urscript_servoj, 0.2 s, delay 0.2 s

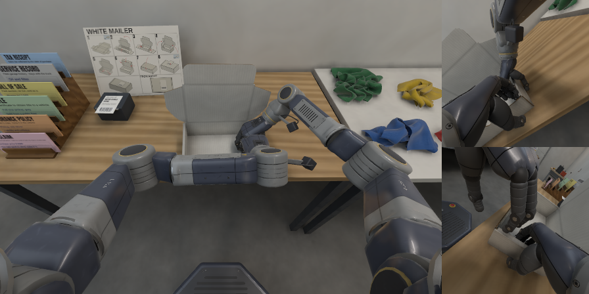R joints 23 68 -74 42 103 -85 -82, 548 -111 801, -12 2 -99, -14 99 4, 32, tips 15 25 124, 21 68 125, 4 75 126, -13 70 122, -28 71 109. L joints -8 62 -81 88 13 -97 84, 467 -114 864, 20 4 -98, -98 3 -20, 51, tips 14 -14 125, 22 -80 125, 4 -80 126, -13 -80 121, -28 -82 109. Torso joints 521. Base. Head 0 52. Camera 104 0 1376, 62 0 -78, 0 -100 0
servoj([0.3985, 1.1825, -1.2912, 0.7415, 1.8035, -1.4769, -1.4338]) # right
rq_move(170) # right
set_thumb([0.015, 0.025, 0.124]) # right
set_index([0.021, 0.068, 0.125]) # right
set_middle([0.004, 0.075, 0.126]) # right
set_ring([-0.013, 0.070, 0.122]) # right
set_little([-0.028, 0.071, 0.109]) # right
servoj([-0.1413, 1.0882, -1.4165, 1.5339, 0.2286, -1.6877, 1.4585]) # left
rq_move(121) # left
set_thumb([0.014, -0.014, 0.125]) # left
set_index([0.022, -0.080, 0.125]) # left
set_middle([0.004, -0.080, 0.126]) # left
set_ring([-0.013, -0.080, 0.121]) # left
set_little([-0.028, -0.082, 0.109]) # left
set_torso([0.521])
set_base([0.000, 0.000, 0.0000])
set_head([-0.0011, 0.9006])

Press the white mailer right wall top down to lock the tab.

servoj([0.3983, 1.1847, -1.2905, 0.7410, 1.8041, -1.4787, -1.4322]) # right
set_thumb([0.015, 0.025, 0.123]) # right
set_index([0.021, 0.069, 0.126]) # right
set_middle([0.004, 0.074, 0.126]) # right
servoj([-0.1463, 1.0943, -1.3904, 1.5140, 0.2826, -1.7027, 1.4202]) # left
rq_move(119) # left
set_thumb([0.015, -0.014, 0.125]) # left
set_index([0.022, -0.081, 0.127]) # left
set_middle([0.004, -0.079, 0.126]) # left
set_base([0.000, 0.000, 0.0002])
